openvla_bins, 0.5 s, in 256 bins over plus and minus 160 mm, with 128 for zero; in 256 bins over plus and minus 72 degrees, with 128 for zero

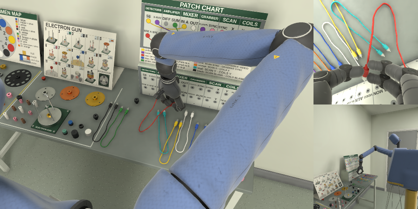R 71 3 1154, 14 57 81, -64 -57 51, 5, tips 0 -15 159, 15 13 160, -15 13 161. Base. Camera 1843, 0 -66 -75

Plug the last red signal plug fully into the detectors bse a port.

65 88 161 128 105 102 0 128 128 128 128 128 128 128 128 128 128 128 128
